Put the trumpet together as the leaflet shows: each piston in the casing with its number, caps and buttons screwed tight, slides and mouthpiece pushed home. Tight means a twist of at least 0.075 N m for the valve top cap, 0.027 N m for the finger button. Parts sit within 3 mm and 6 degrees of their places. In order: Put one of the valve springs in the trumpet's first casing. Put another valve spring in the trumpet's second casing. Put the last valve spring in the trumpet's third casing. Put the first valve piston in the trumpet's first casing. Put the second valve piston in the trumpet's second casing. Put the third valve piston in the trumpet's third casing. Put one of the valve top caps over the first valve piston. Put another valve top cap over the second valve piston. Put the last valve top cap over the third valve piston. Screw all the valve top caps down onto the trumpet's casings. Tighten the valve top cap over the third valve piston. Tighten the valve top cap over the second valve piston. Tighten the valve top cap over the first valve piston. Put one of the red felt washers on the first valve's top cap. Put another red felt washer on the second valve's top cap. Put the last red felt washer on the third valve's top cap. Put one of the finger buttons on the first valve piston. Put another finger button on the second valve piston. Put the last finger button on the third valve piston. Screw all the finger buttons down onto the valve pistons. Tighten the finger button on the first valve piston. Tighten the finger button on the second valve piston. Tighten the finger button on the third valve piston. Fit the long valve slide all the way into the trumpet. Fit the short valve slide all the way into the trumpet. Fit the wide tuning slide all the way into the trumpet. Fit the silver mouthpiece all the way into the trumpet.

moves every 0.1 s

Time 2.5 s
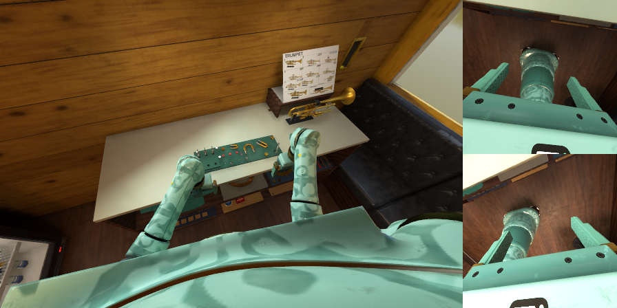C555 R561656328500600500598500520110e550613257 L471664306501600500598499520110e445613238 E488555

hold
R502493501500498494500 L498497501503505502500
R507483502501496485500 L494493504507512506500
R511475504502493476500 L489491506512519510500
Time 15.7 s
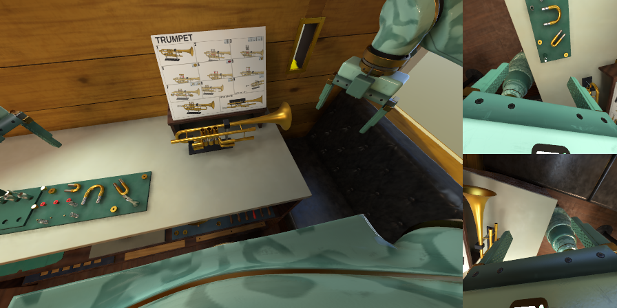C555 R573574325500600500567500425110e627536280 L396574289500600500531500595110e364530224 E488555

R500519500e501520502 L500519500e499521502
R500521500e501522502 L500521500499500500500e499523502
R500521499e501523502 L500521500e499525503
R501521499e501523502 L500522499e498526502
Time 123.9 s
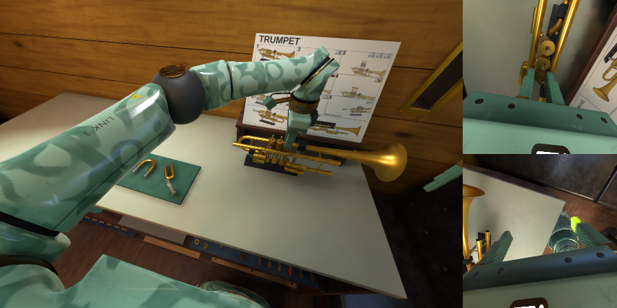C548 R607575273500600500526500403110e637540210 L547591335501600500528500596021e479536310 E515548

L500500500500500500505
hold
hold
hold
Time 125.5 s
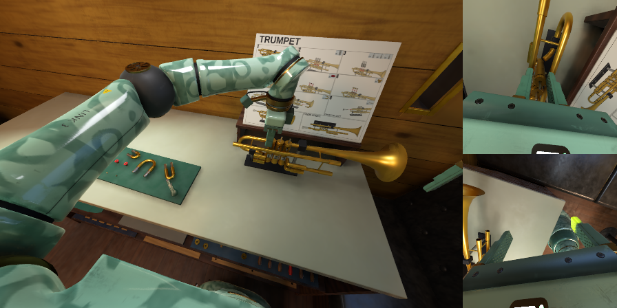C548 R607575273500600500526500403110e638540210 L533592338501600501528499596026e463537316 E515548

L532499489
L532499488
L532499488
L530499490
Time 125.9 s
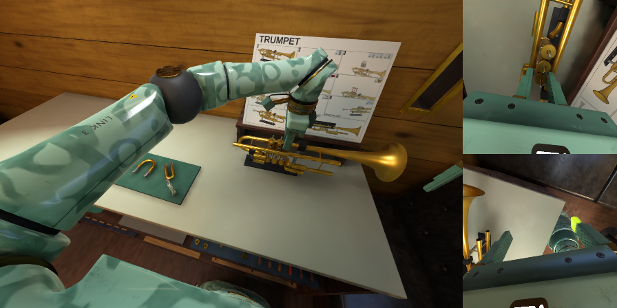C548 R607575273500600500526500403110e638540210 L548592334500600500528500596026e477537310 E515548

L521499497
L508499505
L489499509
L475499509
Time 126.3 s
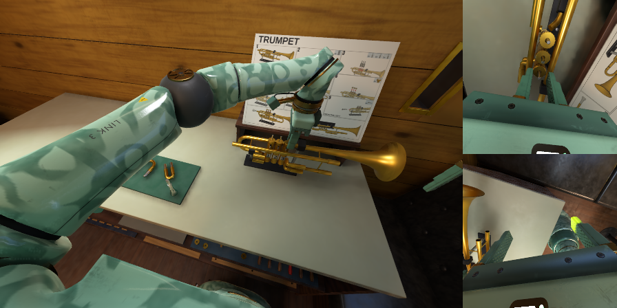C548 R607575273500600500526500403110e637540210 L548592336500600500528500596027e482537308 E515548

L468499511
L467500511
L467500511
L468500510e469502511
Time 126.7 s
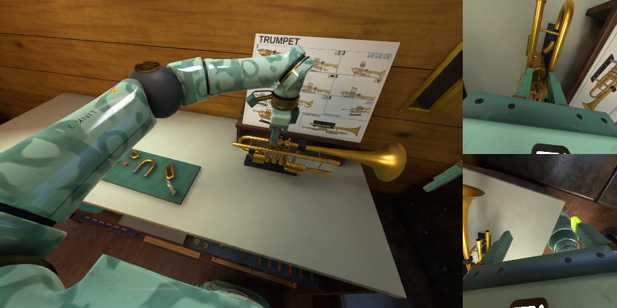C548 R607575273500600500526500403110e637540210 L535592340501600500528500596027e467536315 E515548

L478500503
L492500495
L511499490
L522499490
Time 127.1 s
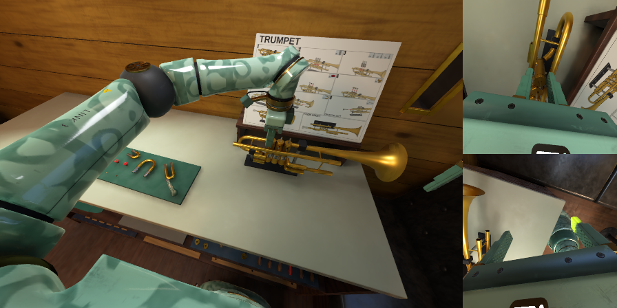C548 R607575273500600500526500403110e638540210 L533592338501600500528499596026e463537316 E515548

L518499492
hold
hold
hold
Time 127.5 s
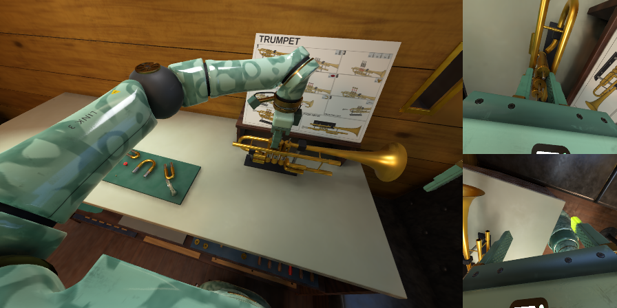C548 R607575273500600500526500403110e637540210 L538592337501600501528499596026e468537314 E515548

L513499494
L526499491
L533499488
L531499489
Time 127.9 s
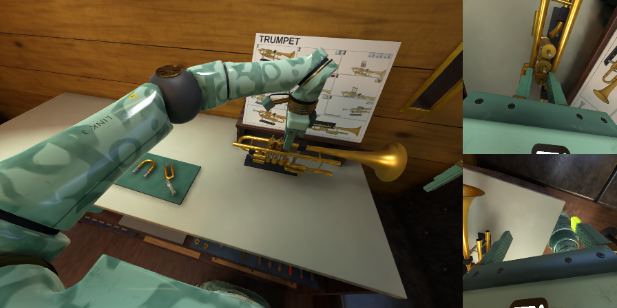C548 R607575273500600500526500403110e637540210 L548592334500600500528500596027e477537310 E515548

L521499497
L507499505
L489499509
L475500510
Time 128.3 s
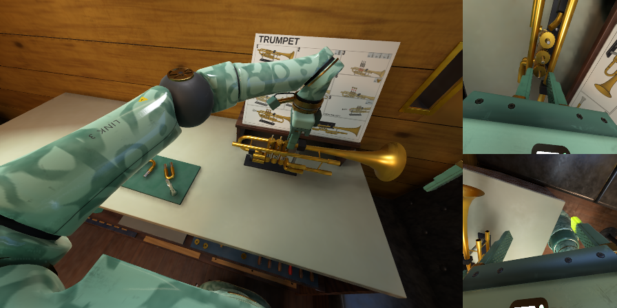C548 R607575273500600500526500403110e637540210 L550592335500600500528500596026e482537308 E515548

L468500511
L467499511
L467499511e466502513
L469500509
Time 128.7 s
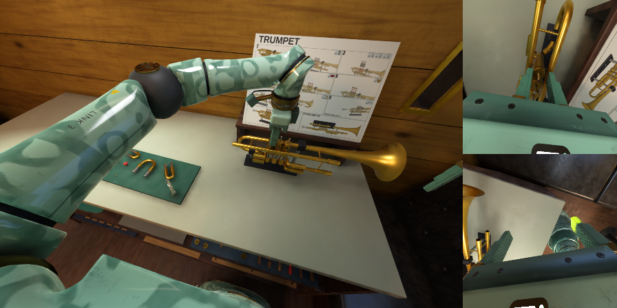C548 R607575273500600500526500403110e637540210 L535591340501600500528500596027e467537315 E515548

L478500503
L491500495
L511499490
L525499490
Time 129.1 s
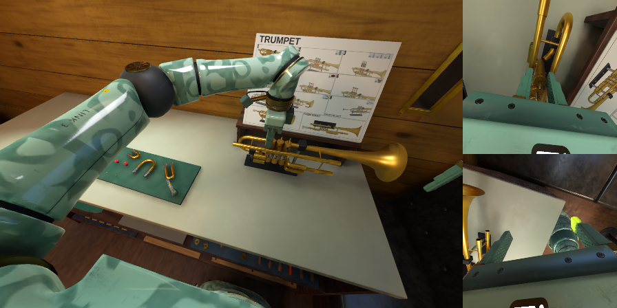C548 R607575273500600500526500403110e638540210 L535592338501600501528499596026e463537316 E515548

L532499489
L532499488
L532499489
L530499490
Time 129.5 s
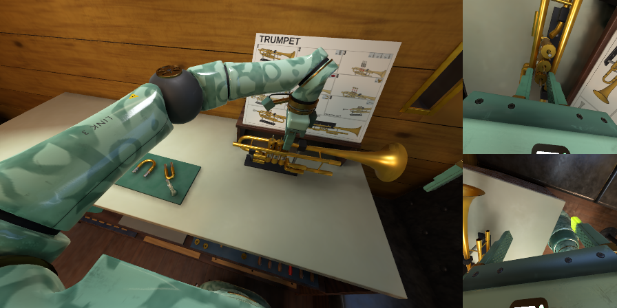C548 R607575273500600500526500403110e637540210 L548592334500600500528500596027e477537310 E515548

L521499497
L508499505
L489499510
L475500509
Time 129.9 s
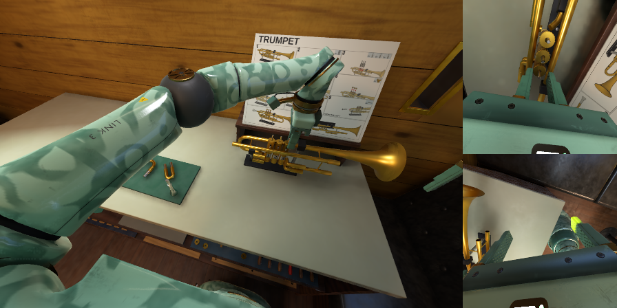C548 R607575273500600500526500403110e637540210 L550592335500600500528500596027e482537308 E515548

L467500511
L466500511
L467499511
L470499510e470502510
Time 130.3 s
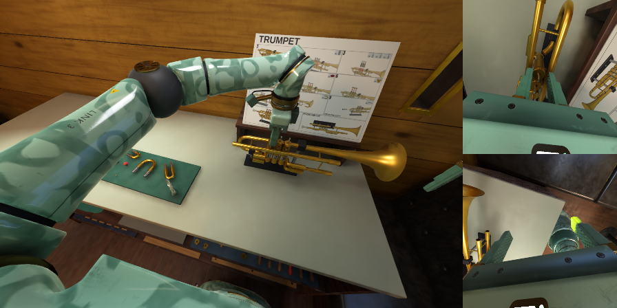C548 R607575273500600500526500403110e637540210 L537592339501600500528500596027e467536315 E515548

L479499503
L492500495
L510500490
L524499489
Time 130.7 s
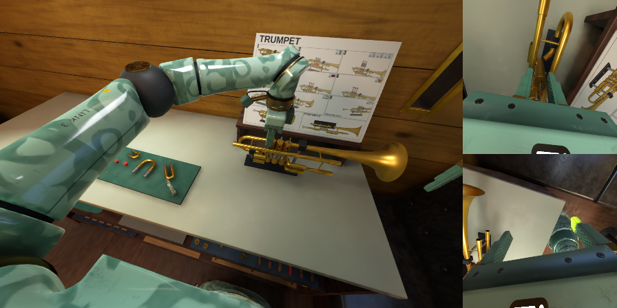C548 R607574273500600500526500403110e638540210 L535591338501600500528499596026e463537316 E515548

L531499489
L532499488
L532499489
L530499489
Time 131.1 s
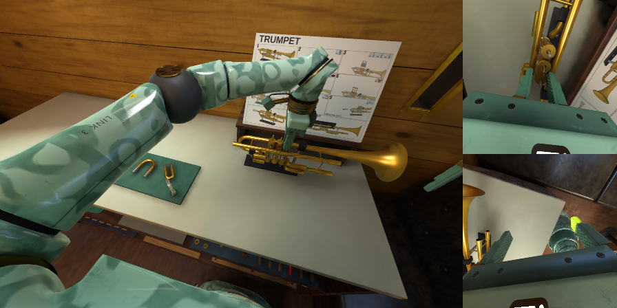C548 R607574273500600500526500403110e637540210 L548591334500600500528500596027e477537310 E515548

L519499492
L507499495
hold
hold
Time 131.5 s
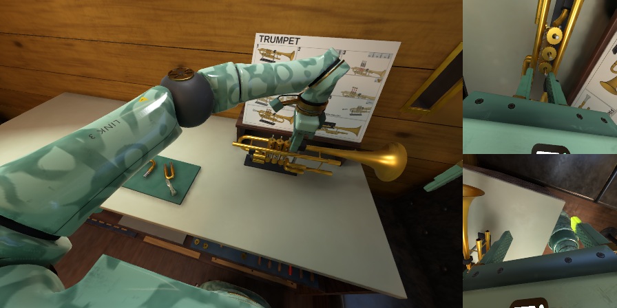C548 R607574273500600500526500403110e637540210 L551591333501600500528500596026e482537307 E515548

L501499504
L500499509
L488500510
L475500509
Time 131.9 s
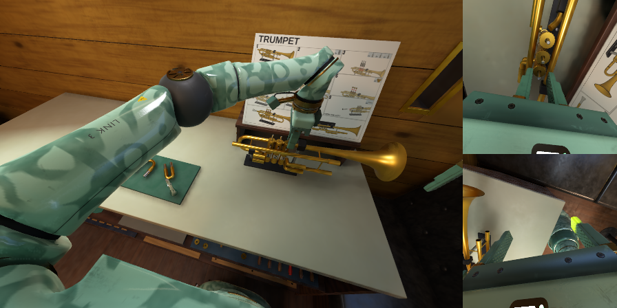C548 R606575273500600500526500403110e637540211 L548591336500600500528500596027e481537308 E515548

L468500511
L466500511
L467500511
L469499510e470502510
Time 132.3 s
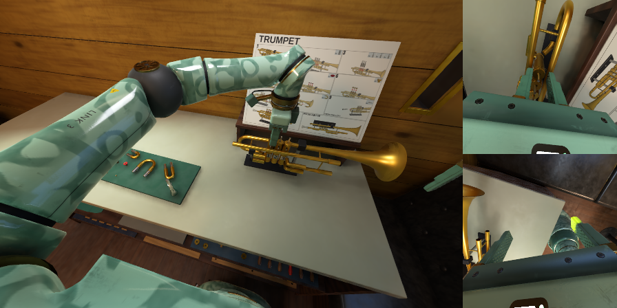C548 R607575273500600500526500403110e637540210 L535591339501600500528500596027e467536315 E515548

L479499503
L491500495
L510500489
L525499490
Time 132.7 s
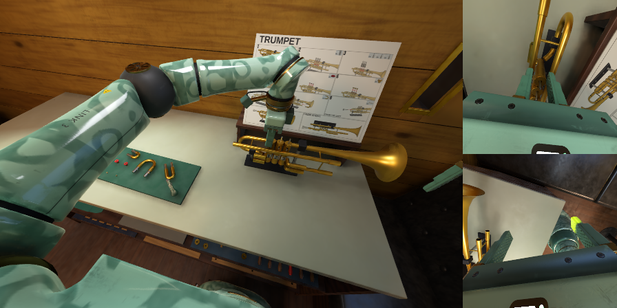C548 R607575273500600500526500403110e638540210 L535592338501600500528499596027e463537316 E515548

L532499489
L532499488
L531499489
L530499490
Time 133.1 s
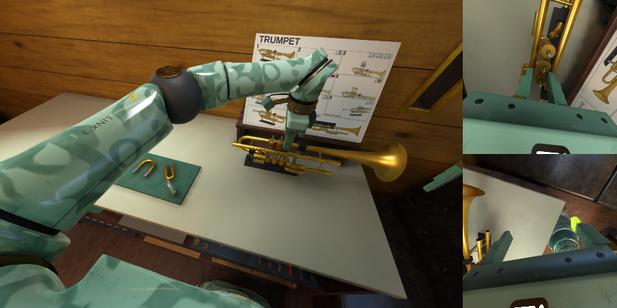C548 R607575273500600500526500403110e637540210 L548592334500600500528500596027e477537310 E515548

L521499497
L508499505
L489499509
L475500510
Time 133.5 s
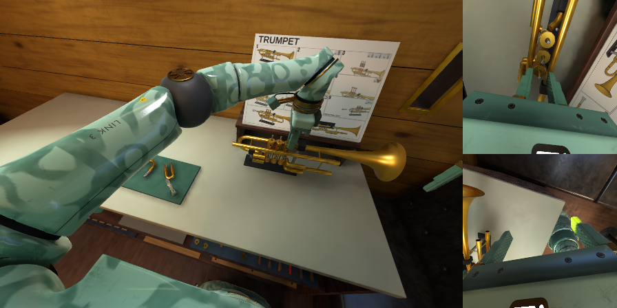C548 R607575273500600500526500403110e637540210 L548592336500600500528500596027e482537308 E515548

L468500511
L467499511
L467499511
L469500510e470502511
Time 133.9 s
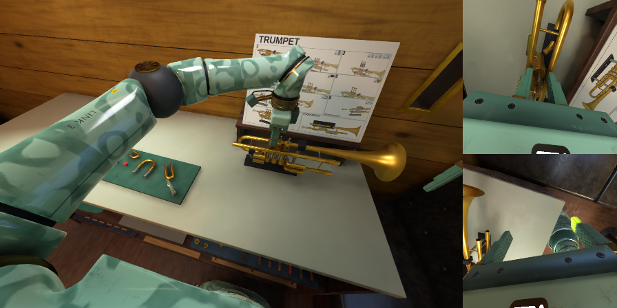C548 R607575273500600500526500403110e637540210 L537592339501600500528500596027e467536315 E515548

L478500503e478503507
L491500495
L510499490
L525499490
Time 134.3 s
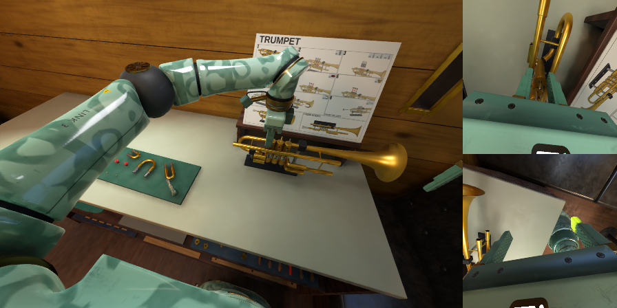C548 R607575273500600500526500403110e638540210 L535592338501600500528499596026e463537316 E515548

L532499489
L533499488
L532499489
L530499490
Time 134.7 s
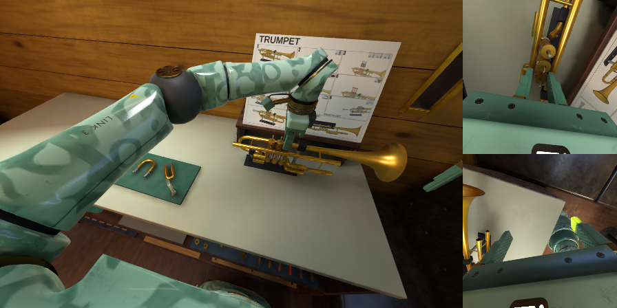C548 R607575273500600500526500403110e637540210 L548592334500600500528500596026e477537310 E515548

L521499497
L508499504
L489499509
L477499509
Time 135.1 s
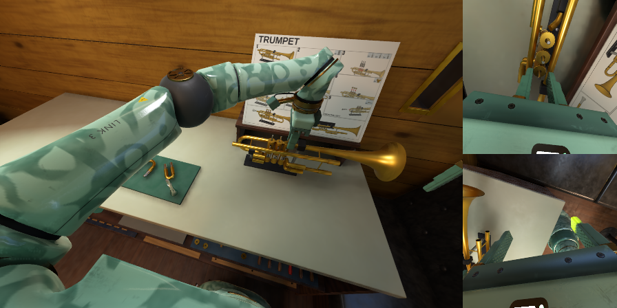C548 R607575273500600500526500403110e637540210 L548592336500600500528500596026e482537308 E515548

L481499507
hold
hold
hold
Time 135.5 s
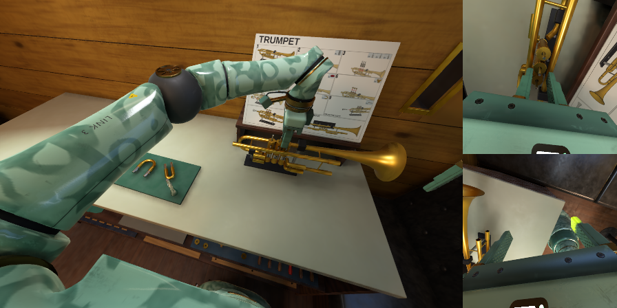C548 R607575273500600500526500403110e637540210 L545592337501600500528500596026e477537311 E515548

L486500505
L473500509
L466500512
L467500511e469503511
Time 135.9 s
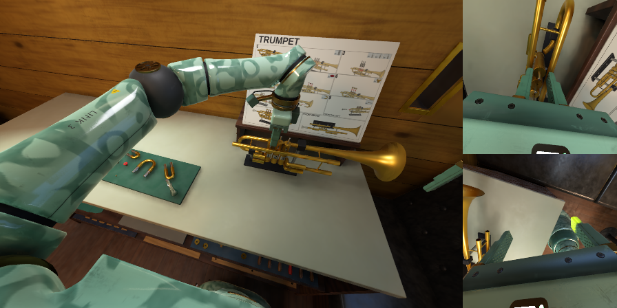C548 R607575273500600500526500403110e637540210 L535592339501600500528500596027e468536315 E515548

L477500504
L490500496
L510499490
L524499489
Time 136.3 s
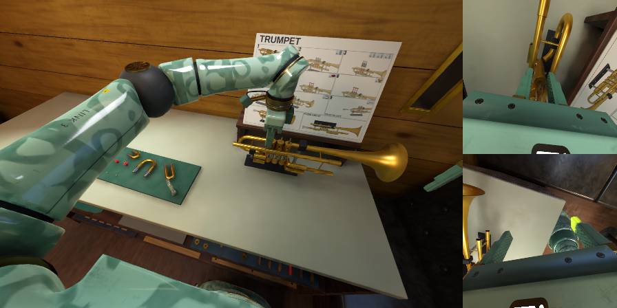C548 R607574273500600500526500403110e638540210 L534591338501600501527499596027e463537316 E515548

L532499489
L534499488
L533499488
L530499489500498499509
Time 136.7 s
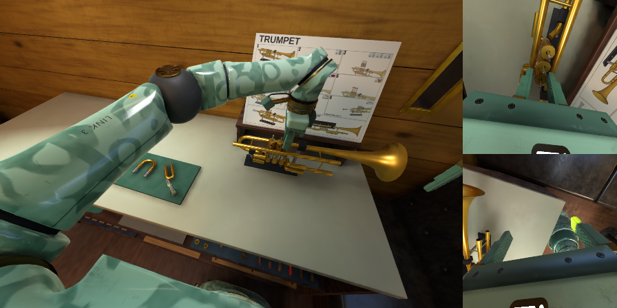C548 R607574273500600500526500403110e637540210 L546591335500600500527500596026e477537310 E515548

L517500494500488499500
L502500498499478499500
L492500504500472499500
L491500506500473500500
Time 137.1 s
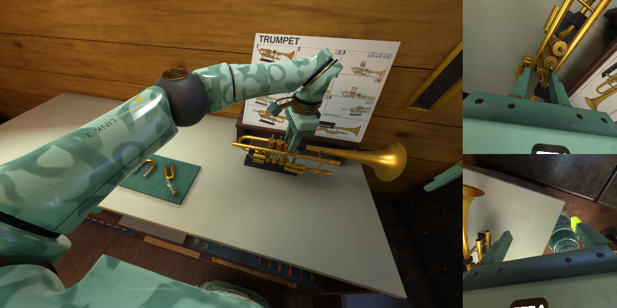C548 R607574273500600500526500403110e637540210 L548592334500600500494500600035e480537309 E515548

L495500503500483500500
L499500500500494500478
hold
hold
hold
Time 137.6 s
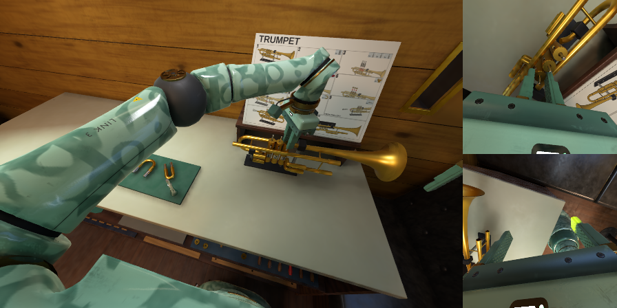C548 R607575273500600500526500403110e637540210 L548592335500600500484500599020e479538309 E515548

L499500500500504500500
L499500500500518500490
L499500500500534500500
L500500500500542500500
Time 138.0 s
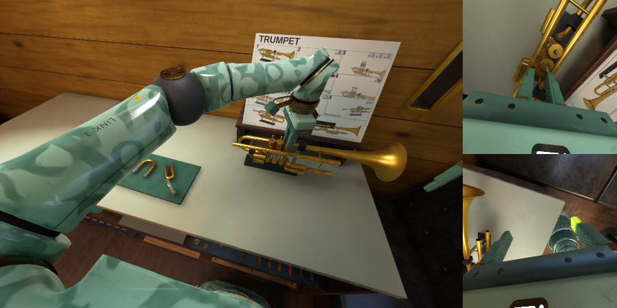C548 R607575273500600500526500403110e637540210 L547592335500600500510500600021e479537310 E515548

L500499500500539500500
L500499500500525500500
hold
hold
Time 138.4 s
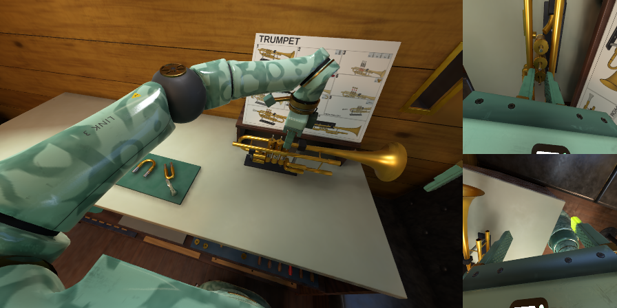C548 R607575273500600500526500403110e637540210 L547592335500600500546500589020e479536309 E515548

hold
L500499500500515500500e500503500
L500499500500528500500
L499499500500522500500
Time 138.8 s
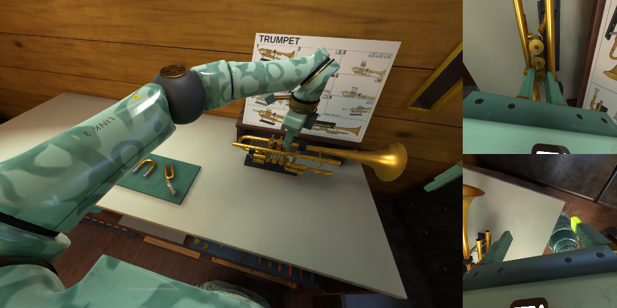C548 R607574273500600500526500403110e637540210 L547592335500600500562500578021e479536309 E515548

hold
hold
hold
L500499499500501500514
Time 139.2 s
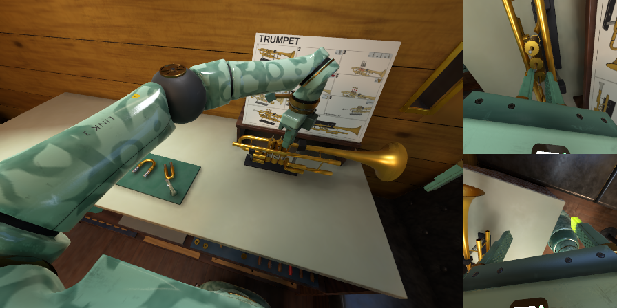C548 R607574273500600500526500403110e637540210 L547592335500600500568500573020e479536309 E515548

hold
hold
hold
L497500501500491500500
